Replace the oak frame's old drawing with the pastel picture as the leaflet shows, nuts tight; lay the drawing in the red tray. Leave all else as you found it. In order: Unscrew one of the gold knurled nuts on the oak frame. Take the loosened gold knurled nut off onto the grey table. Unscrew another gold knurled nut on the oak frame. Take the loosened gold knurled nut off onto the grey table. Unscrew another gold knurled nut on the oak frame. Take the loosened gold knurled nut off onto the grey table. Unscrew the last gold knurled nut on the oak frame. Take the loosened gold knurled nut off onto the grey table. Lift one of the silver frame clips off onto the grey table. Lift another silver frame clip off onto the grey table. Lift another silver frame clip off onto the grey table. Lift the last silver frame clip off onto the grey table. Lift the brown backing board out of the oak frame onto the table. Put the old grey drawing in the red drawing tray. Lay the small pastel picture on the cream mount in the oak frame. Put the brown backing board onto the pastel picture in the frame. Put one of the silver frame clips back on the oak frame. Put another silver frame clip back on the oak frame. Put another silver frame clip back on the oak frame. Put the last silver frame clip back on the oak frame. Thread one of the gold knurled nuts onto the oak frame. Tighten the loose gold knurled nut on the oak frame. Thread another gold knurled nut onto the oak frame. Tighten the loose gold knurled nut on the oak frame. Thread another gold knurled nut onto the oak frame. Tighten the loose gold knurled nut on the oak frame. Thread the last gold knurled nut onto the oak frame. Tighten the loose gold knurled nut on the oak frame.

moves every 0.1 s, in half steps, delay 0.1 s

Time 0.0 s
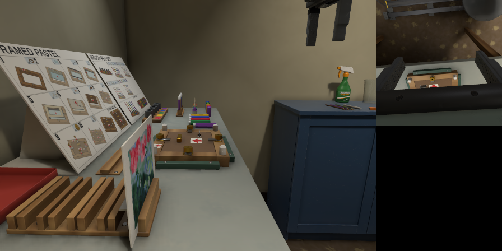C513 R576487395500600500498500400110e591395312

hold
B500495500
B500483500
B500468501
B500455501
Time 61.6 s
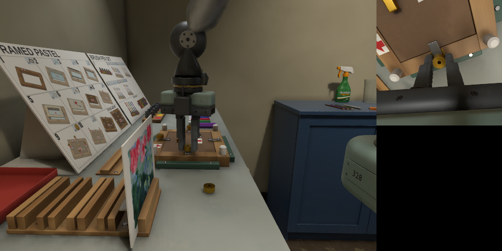C513 R501546383500600500598500479018e554414378

R500500500498388501500
R500500500500390500500
R500502500500388500500
R500502500499392498500
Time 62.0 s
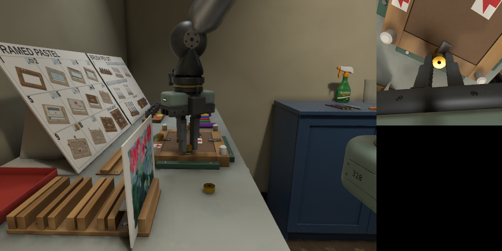C513 R501546383500600501580500560018e560418388

R500500500499416498500
R499500498498442501500
R500498500498470501500
R500496500500490500500
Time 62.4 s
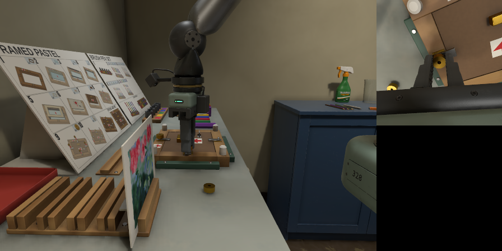C513 R501546383500600500526500596018e564422394

R500494500
R500492500
R500496500500502500500
hold
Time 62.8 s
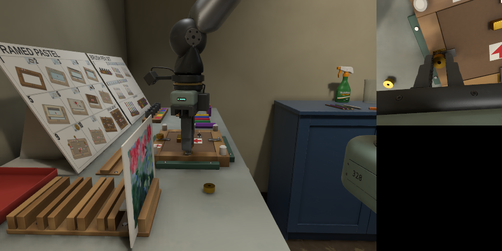C513 R501544383500600500522500598018e564422394

hold
hold
R501492497500514500500
R502482495500532500500
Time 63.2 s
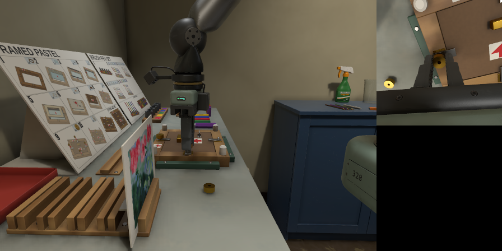C513 R501544383500600500524500597018e564422394

R502476483500560500500
R507476469500584500500
R509482452500596500500
R511490440500602500500
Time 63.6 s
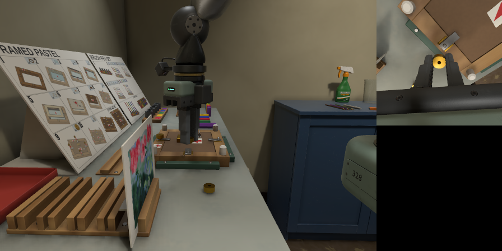C513 R502539378500600500569500572018e564415386

R511496435499604498500
R511496435499604498500
R511496435500604500500
R510496434502604499500e487480437
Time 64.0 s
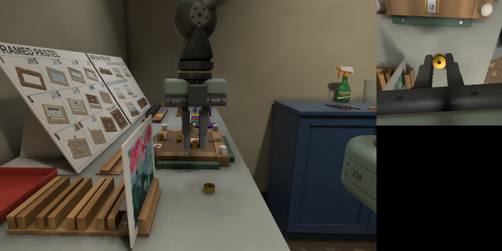C513 R505538364500600500600500500018e559408370

R509498435500604500500e486484442
R508502437500604500500e483486441
R505506436500604500500
R503510437499604498500
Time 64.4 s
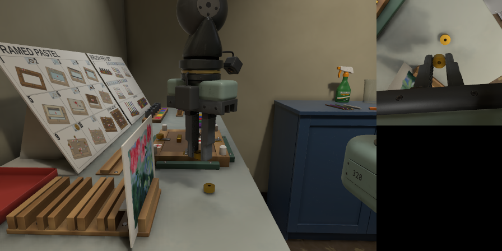C513 R507538349500600501570500428018e556403356

R503516444500604500500
R502528456500604500500
R502542474498604501500
R501552488500598500500
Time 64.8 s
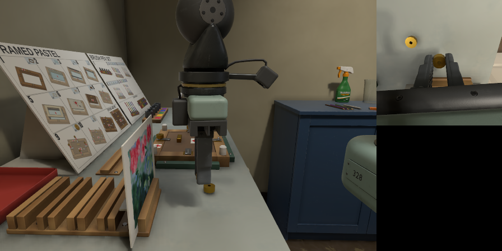C513 R507543338500600500496500400018e549404344

R501546497500580500500
R498536501500558500500
R501524502500532500500
R500514500501512502514
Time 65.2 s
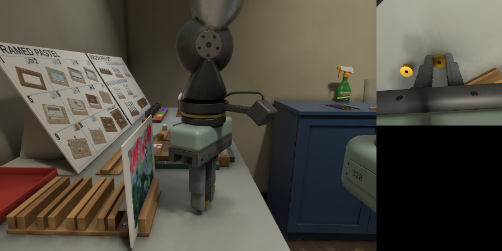C513 R507553338501600500445500416018e539409339

R502506499
hold
hold
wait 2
R497488499500514500500
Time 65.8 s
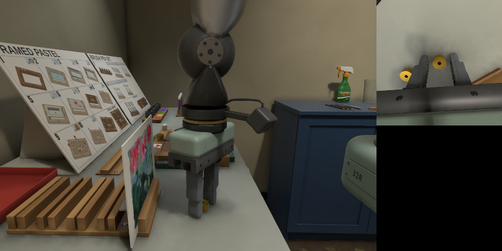C513 R507554337500600500443500418032e538410338

R498472501500532500500
R500450504500558500500
R499434512500584500500
R493438533500598500500
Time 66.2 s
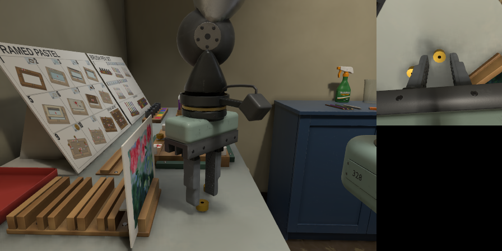C513 R507548338500600500424500435032e543406336

R488454558499604498500
R481472580499608498500e509498513
R478482591500610500500
R472492594500610500500
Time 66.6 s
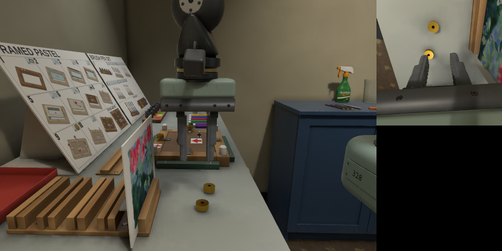C513 R504537350500600500400500509032e551402335

R464500591502608499500
R462506592502608499500
R461508590501608502500
R461508590501608502500
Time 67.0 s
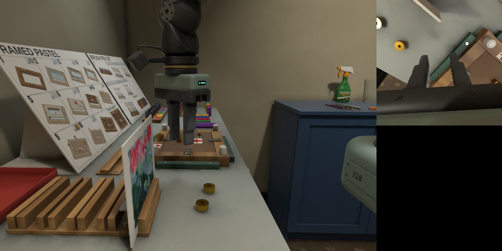C513 R497536370501600500441501581032e543407338

R462508592502610499500
R463508594502610499500
R466508590503606501500e445548520
R469508586501602502500
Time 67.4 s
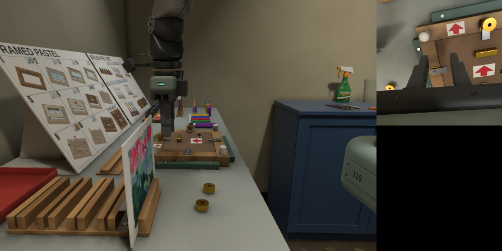C513 R489538391501600500522500597032e530417340

R474508579500592500500
R480506558500568500500e460546505
R489502535503542501500e469534493
R495500516503518501500e485518492
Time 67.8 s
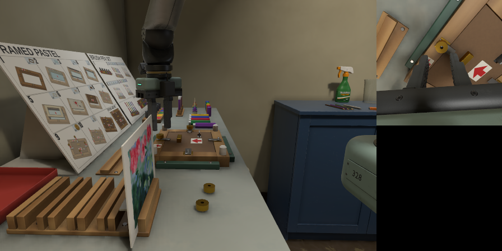C513 R483540408500600499579500562032e519428344

R497500504500504500500
hold
hold
R500518500e488514495
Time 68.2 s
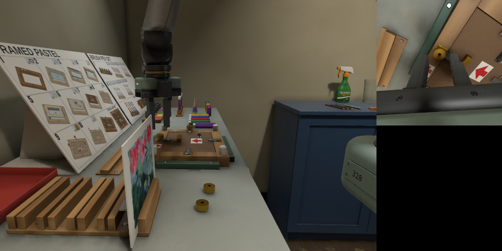C513 R482539410500600500584500555032e517430344

R500534500e477528491
R500534500e482524496
R500524500
R500514500
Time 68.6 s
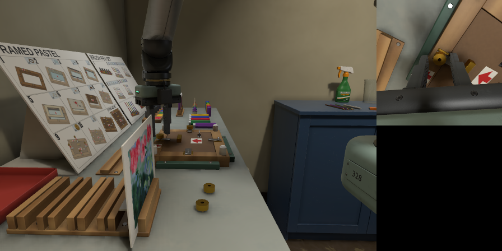C513 R482545410500600500583500555032e514434343

hold
hold
R500500500500500500468
R500500500
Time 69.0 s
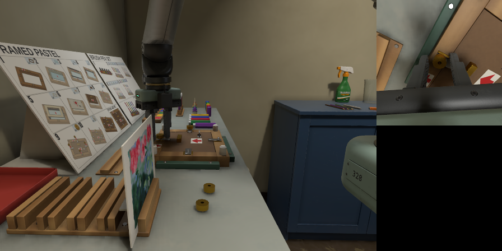C513 R482547410500600500583500555032e513435343

hold
hold
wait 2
R499500498500452500500
R499500498500404500500
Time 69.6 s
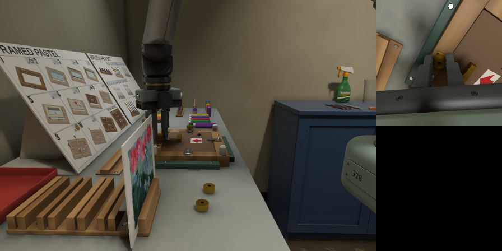C513 R482547410500600500583500555019e513435343

R500500500500388500500
R500500500498388501500
R500500500498388501500
R499500498500388500500
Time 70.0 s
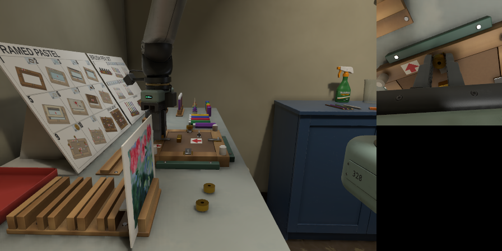C513 R482547410500600500519500598019e518431349

R499500498500388500500
R499500498498388501500
R499500498498388501500
R500500500500390500500
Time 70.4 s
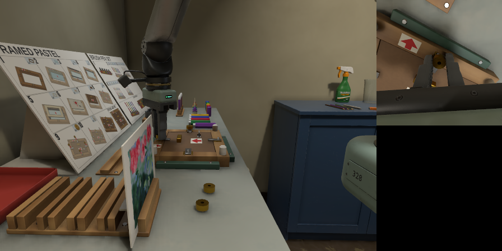C513 R482547410500600501437500578019e523427357

R500500500500390500500
R499500498499388498500
R501500497499388498500
R499500498497388499500
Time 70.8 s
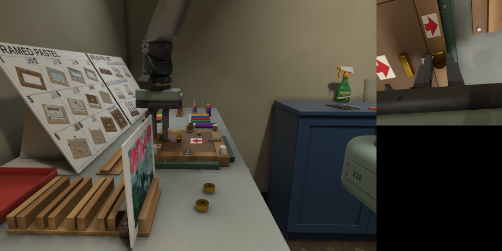C513 R482547410500600501400500503019e528425364

R500500500497388499500
R500500500498388501500
R499500498500388500500
R499500498500390500500
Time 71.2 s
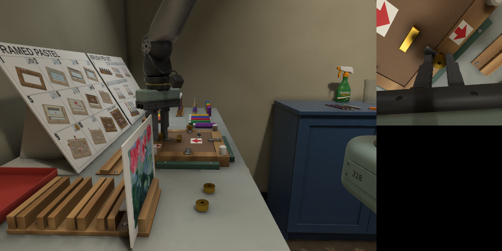C513 R482547410500600500433500426019e533424371

R499500498498390501500
R502500499498388501500
R502500499500388500500
R501500497500388500500
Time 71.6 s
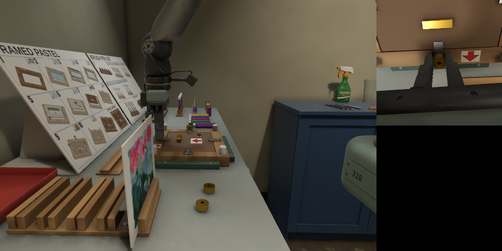C513 R482547410500600500513500401019e539424378

R501500497500388500500
R502500499500390500500e528512540
R502500499499388498500
R500500500499388498500
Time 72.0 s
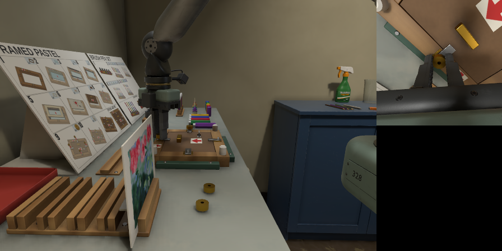C513 R482547410500600501584500445018e544426386

R499500498498388501500
R499500498498388501500
R499500498500388500500
R500500500500394500500
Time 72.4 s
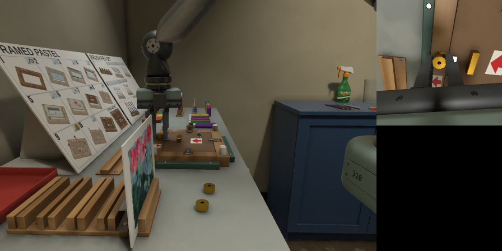C513 R482547410500600500596500528018e550430394

R500500500498416501500
R499500498499440498512
R499500498500468500500
hold
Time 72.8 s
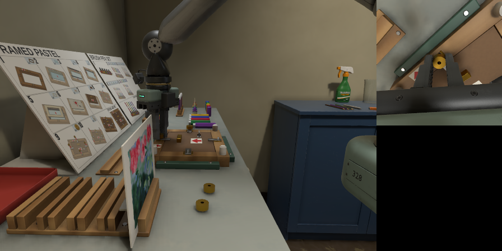C513 R482546410500600501558499581027e553433399

hold
R501500502500510500500
R501500502500550500500
R500500500500594500500
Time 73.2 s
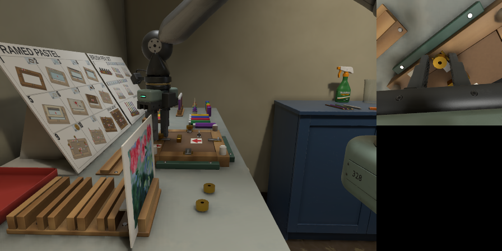C513 R482547410500600501557500582030e553433399

R499500498500612500500
R500500500500614500500
R500500500500614500500
R500498500500616500500
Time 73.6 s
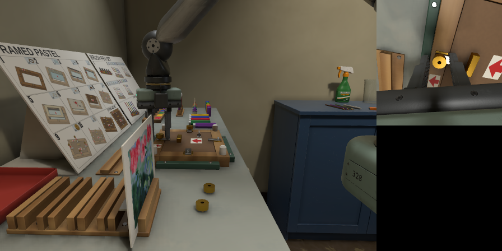C513 R482547410500600500599500517030e548429392

R500500500500616500500
R500500500500614500500e479490473
R500500500500614500500
R502500499500616500500
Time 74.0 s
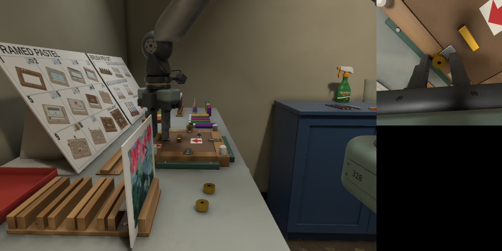C513 R482547409500600500575500434030e543426385

R499500498500614500500
R500500500500614500500
R501500502500616500500
R500500500500614500500
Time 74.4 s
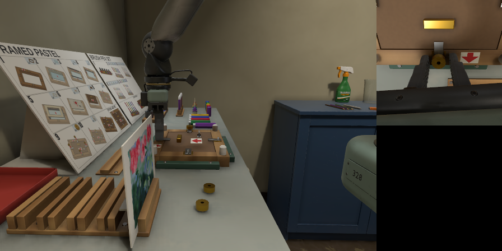C513 R482547410500600500496500400030e538424377

R500500500500614500500
R500500500500614500500
R500500500500614500500
R500500500500614500500
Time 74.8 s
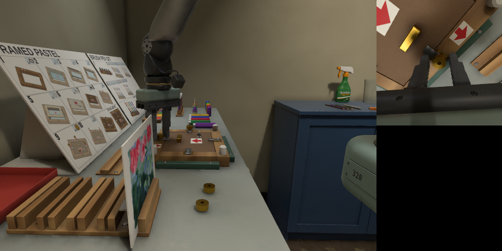C513 R482547410500600500420500440030e532424370

R500500500500614500500
R500500500500614500500
R500500500500616500500
R500500500500616500500
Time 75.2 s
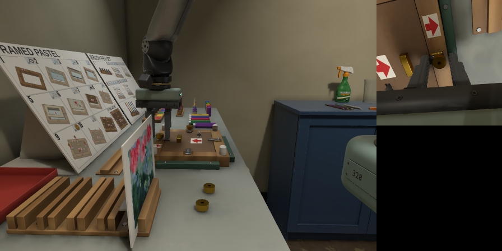C513 R482546410500600500403500524030e527425362

R500500500500614500500
R500500500500614500500e481512472
R500500500500614500500
R500500500500614500500
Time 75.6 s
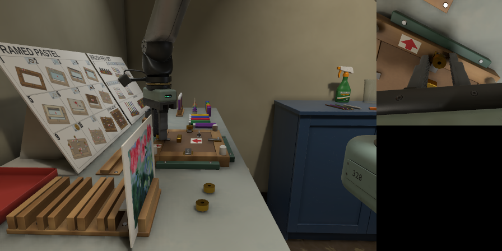C513 R482546410500600500458500591030e522428355

R499502498500614500500
R500500500500610500500
R500500500502588499500
R500500500502560499470
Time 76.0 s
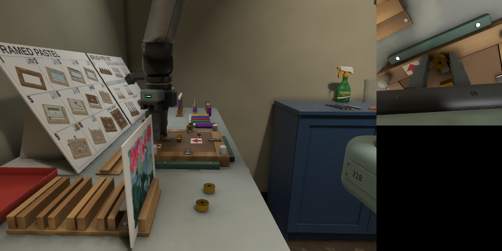C513 R482546410500600500543500590030e516432347

R502502499500530500500
hold
hold
hold
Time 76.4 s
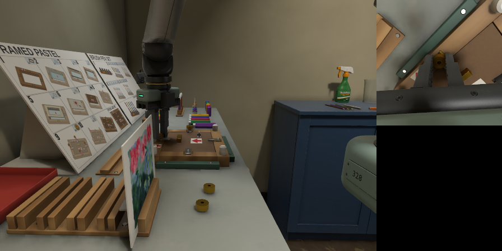C513 R482546410500600500567500575019e515433345

hold
R499500498500452500500
R499500498500402500500
R500500500499386498500
R500500500499384498500
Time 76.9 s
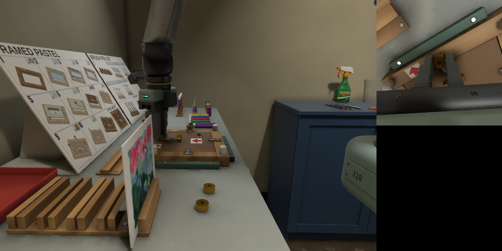C513 R482546410500600501535499594018e517431348

R499500498498384501500
R499500498498386501500
R499500498498386501500
R499500498498384501500
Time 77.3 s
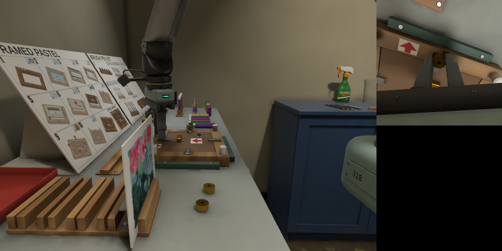C513 R482546410500600501449500586018e522427355

R499500498499384498500
R499500498499386498500
R499500498498386501500
R501500497497384499500
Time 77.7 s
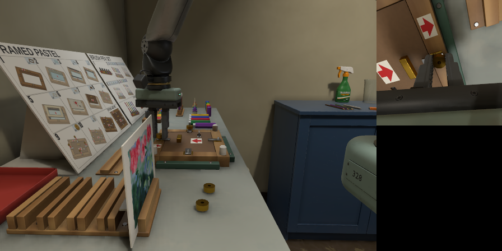C513 R482546410500600501401500515018e527425362

R501500497497386499500
R501500497497386499500
R501500497500386500500
R501500497500386500500
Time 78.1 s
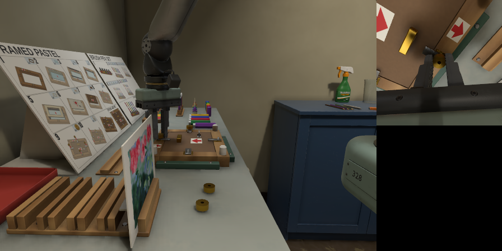C513 R482546410500600500426500432018e533424370

R501500497499386498500e529504542
R501500497499384498500
R501500497499384498500
R501500497497386499500
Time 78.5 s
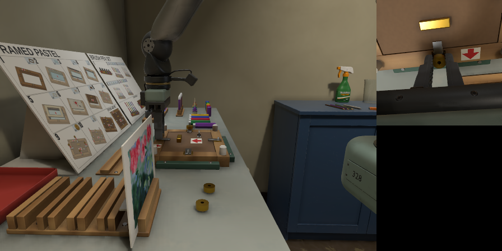C513 R482546410500600501506501400018e539424378

R502500499497386499500
R502500499500386500500
R500500500500386500500
R499500498498386501500
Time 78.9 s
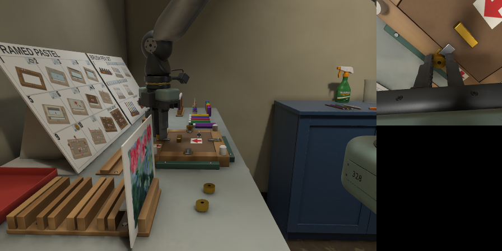C513 R482546410500600501581500442018e544426386

R499500498498384501500
R500500500500384500500
R500500500500386500500
R500500500500390500500
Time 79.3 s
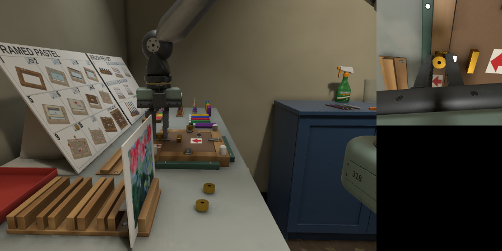C513 R482546410500600500596500527018e550429393

R499500498499412498500
R499500498499440498512
R499500498500470500500
R500502500500492500500
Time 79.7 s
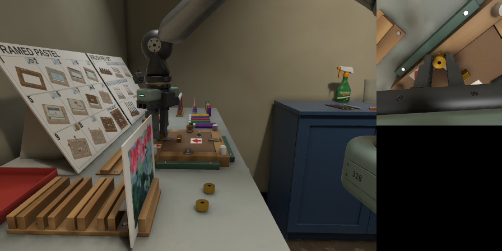C513 R482546410500600500558500581031e553433399

hold
R503500501500508500500
R502500499500550500500
R500500500498594501500
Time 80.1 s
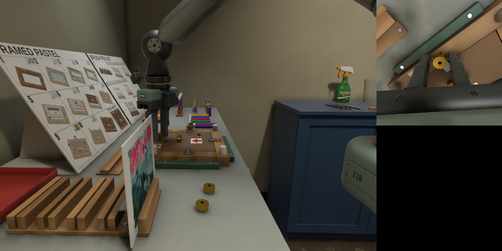C513 R482546410500600501557500582030e553433399

R498500501500612500500
R500500500500614500500
R499500498500614500500e478484471
R500500500500616500500
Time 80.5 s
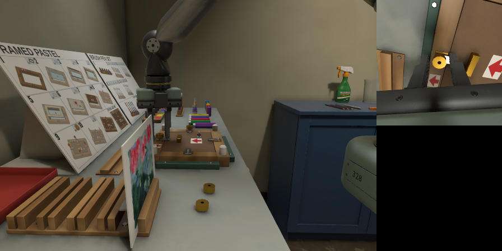C513 R482546409500600500599500517030e549429392

R501500502500616500500
R500500500500614500500
R500500500500614500500
R500500500499614498500
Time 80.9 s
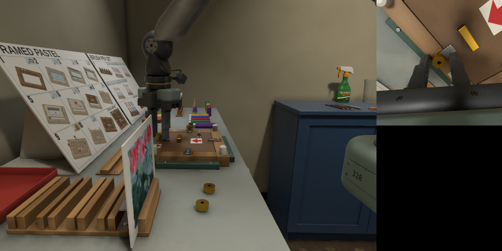C513 R482546410499600500575500434030e544426385

R500498500499614498500
R500500500500616500500
R500500500502616499500
R502500499500614500500
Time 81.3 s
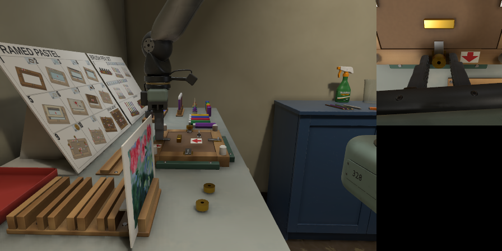C513 R482546410500600500495500400030e538424377

R500500500500614500500
R500500500500614500500
R499500498500614500500
R502500499500614500500
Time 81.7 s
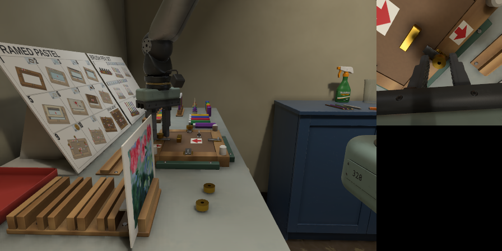C513 R482546410500600500420500440030e532424369

R500500500500614500500e479506473
R500500500500614500500
R501500502500614500500
R500500500500614500500
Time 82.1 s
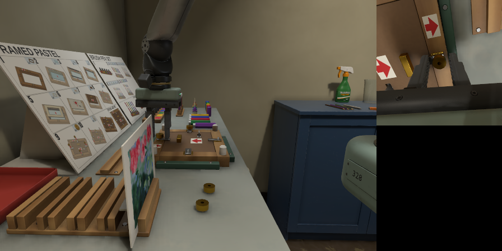C513 R482546410500600500403500525030e527425362

R500500500500614500500
R500500500500614500500
R500502500500614500500
R500500500500614500500
